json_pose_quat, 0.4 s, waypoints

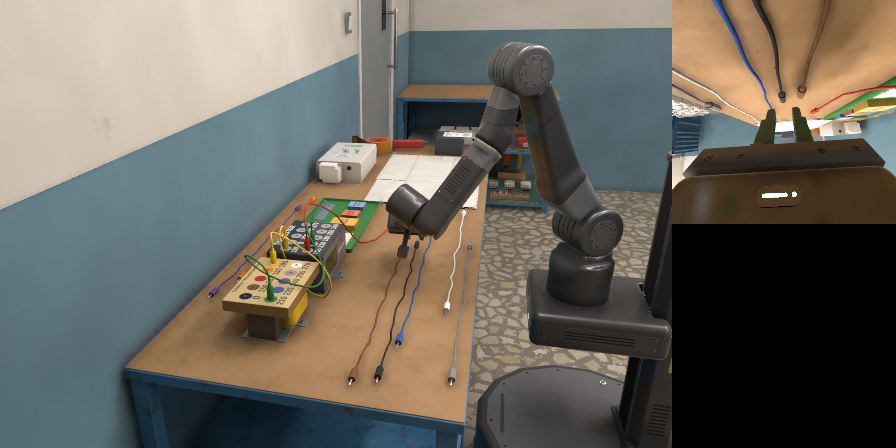R 464 13 49, 1 -76 -65, 100 2 0, 23. Base. Camera 288 1344 628, 26 -89 -38, -96 -27 -3
{"arm": {"position": [0.464, 0.013, 0.049], "rotation": [0.300, 0.635, 0.648, -0.295], "gripper": 0.023}, "base": [0.000, 0.000, 0.000]}

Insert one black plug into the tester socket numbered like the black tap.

{"arm": {"position": [0.465, -0.010, 0.016]}}
